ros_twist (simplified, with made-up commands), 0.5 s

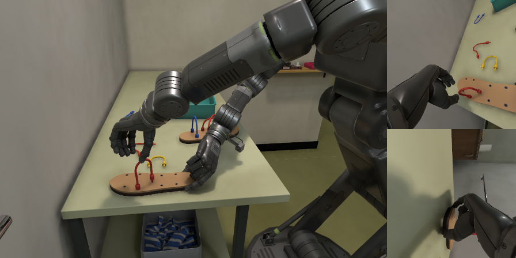R 527 63 12, 77 0 -64, 0 100 0, 37, tips 16 13 124, 15 84 126, 6 46 63, -10 43 56, -22 42 51. L 659 91 125, 17 -3 -99, -63 76 -13, 27, tips 15 -26 124, 21 -68 126, 4 -68 125, -13 -68 122, -28 -70 109. Base. Camera 607 661 454, -15 -89 -42, -99 16 1

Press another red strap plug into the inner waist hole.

right_twist: {linear: {x: 0.000, y: 0.000, z: 0.000}, angular: {x: 0.00, y: 0.00, z: 0.00}}
right_gripper: {position: 0.022}
right_thumb: {thumb_x: 0.000, thumb_y: 0.000, thumb_z: 0.000}
right_index: {index_x: 0.000, index_y: 0.000, index_z: 0.000}
right_middle: {middle_x: 0.000, middle_y: 0.000, middle_z: 0.000}
right_ring: {ring_x: 0.000, ring_y: 0.000, ring_z: 0.000}
right_little: {little_x: 0.000, little_y: 0.000, little_z: 0.000}
left_twist: {linear: {x: -0.055, y: -0.030, z: -0.024}, angular: {x: -0.06, y: 0.11, z: -0.26}}
left_gripper: {position: 0.028}
left_thumb: {thumb_x: 0.000, thumb_y: 0.000, thumb_z: 0.000}
left_index: {index_x: 0.000, index_y: 0.000, index_z: 0.000}
left_middle: {middle_x: 0.000, middle_y: 0.000, middle_z: 0.000}
left_ring: {ring_x: 0.000, ring_y: 0.000, ring_z: 0.000}
left_little: {little_x: 0.000, little_y: 0.000, little_z: 0.000}
cmd_vel: {linear: {x: 0.000, y: 0.000}, angular: {z: 0.000}}
